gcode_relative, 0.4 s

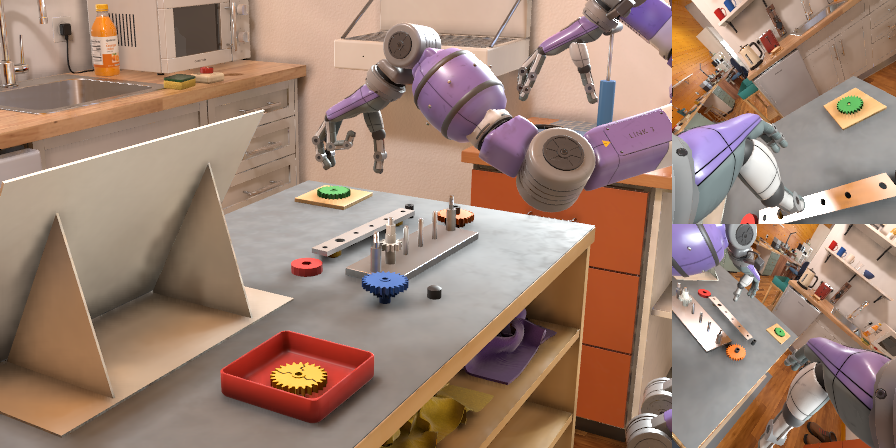R 354 38 215, 0 0 -100, 100 0 0, 96, tips 15 -12 123, 21 106 124, 4 106 125, -13 107 122. L 654 275 128, 0 0 -100, -100 9 0, 72, tips 15 -3 124, 24 -90 126, 6 -90 125, -10 -40 66. Base. Camera 215 1642 489, 31 -90 -31, -95 -32 -1

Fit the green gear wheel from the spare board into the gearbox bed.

T2 G91 G1 X0.0 Y0.0 Z0.0 A0.0 B0.0 C0.0 S71.9
M100 (base) 7.3 -43.8 0.1
